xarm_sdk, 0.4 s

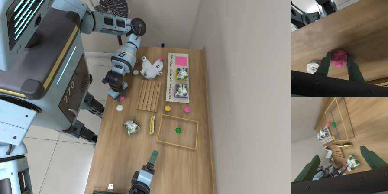R 472 -241 987, 18 80 -57, -12 -56 -82, 100. L 218 118 816, 1 0 -100, 51 86 0, 37. Base. Camera 483 -328 1735, -11 46 -88, 98 18 -3
right.set_servo_cartesian([471.9, -241.4, 987.4, -125.1, -0.5, -12.4])
right.set_gripper_position(774)
left.set_servo_cartesian([217.5, 118.3, 815.8, 179.8, 0.5, 149.5])
left.set_gripper_position(289)
base.move(0.0, 0.0, 0.0)

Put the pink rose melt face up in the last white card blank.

right.set_servo_cartesian([471.9, -241.5, 987.5, -125.1, -0.5, -12.4])
left.set_servo_cartesian([221.1, 124.9, 880.9, 179.9, 0.6, 151.3])
left.set_gripper_position(277)
base.move(0.1, -0.1, 0.0)
